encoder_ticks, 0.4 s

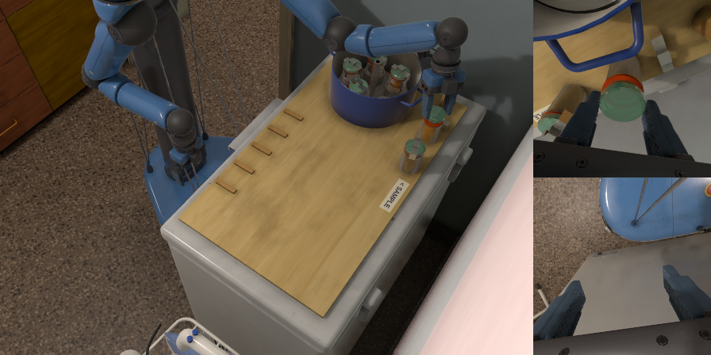R joints 0 -44 139 0 -95 0, 174 -215 718, 0 0 -100, 0 100 0, 94. L joints 2 55 67 10 -111 -37, 727 201 974, 18 -16 -97, 64 77 0, 52. Torso joints 571. Base. Camera 921 -814 2000, -35 46 -82, 80 59 -1
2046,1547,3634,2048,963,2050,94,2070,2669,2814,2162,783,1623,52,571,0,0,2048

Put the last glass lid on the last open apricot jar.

2046,1547,3634,2048,963,2050,94,2070,2657,2808,2161,801,1620,42,571,0,0,2048
